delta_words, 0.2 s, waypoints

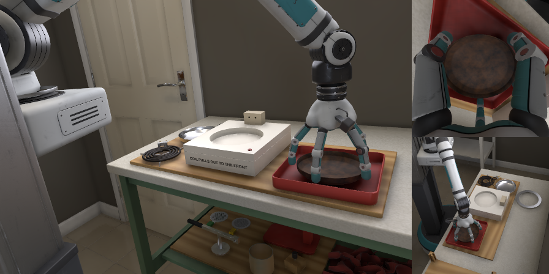R 253 300 629, 0 100 0, -51 0 86, 155, tips 0 -85 147, 79 -26 147, 49 68 147, -51 70 147, -83 -28 146. Base. Camera 1211, -4 31 95, 99 12 0

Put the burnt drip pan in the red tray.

R up 6 open 3t500498500i503499500m502503500r499502500l498500500
